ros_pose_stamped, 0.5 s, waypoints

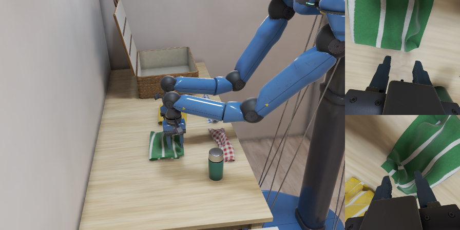R 592 -152 85, 1 0 -100, 63 78 0, 46. L 587 0 82, -1 0 -100, -100 0 1, 44. Base. Camera 656 1140 926, -5 -86 -52, -99 9 -6
right_pose: {position: {x: 0.5916, y: -0.1522, z: 0.0846}, orientation: {x: 0.332, y: 0.943, z: 0.000, w: 0.003}}
right_gripper: {position: 0.0457}
left_pose: {position: {x: 0.5871, y: -0.0003, z: 0.0820}, orientation: {x: 0.706, y: -0.709, z: -0.001, w: 0.003}}
left_gripper: {position: 0.0436}
base: {forward: 0.0000, left: 0.0000, turn_left: 0.000}

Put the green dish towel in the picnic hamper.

right_pose: {position: {x: 0.5884, y: -0.1323, z: 0.1006}, orientation: {x: 0.596, y: 0.803, z: 0.000, w: 0.001}}
left_pose: {position: {x: 0.5936, y: 0.0295, z: 0.0999}, orientation: {x: 0.706, y: -0.709, z: -0.002, w: 0.003}}
base: {forward: 0.0000, left: -0.0001, turn_left: 0.000}
